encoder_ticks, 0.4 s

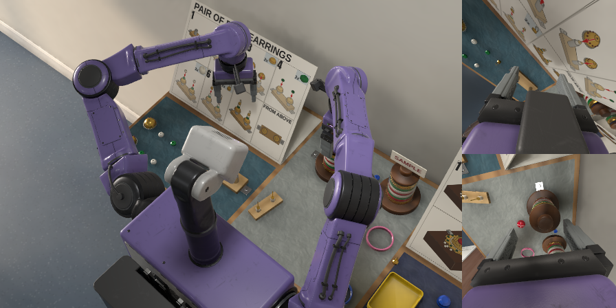R joints 139 -10 37 68 9 -88 152, 532 28 157, 0 0 -100, 100 6 0, 94. L joints 134 65 62 107 -29 -119 122, 461 311 166, 0 0 -100, 68 -73 0, 80. Torso joints 669. Base. Camera -253 -454 1445, 37 42 -83, 68 -73 -7
3634,1930,2467,2822,2145,1052,3780,94,3574,2784,2749,3267,1717,691,3440,80,669,0,0,2048

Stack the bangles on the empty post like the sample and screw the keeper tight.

3853,2068,2511,3082,2166,1042,3816,94,3575,2783,2749,3266,1719,690,3440,80,668,0,0,2048
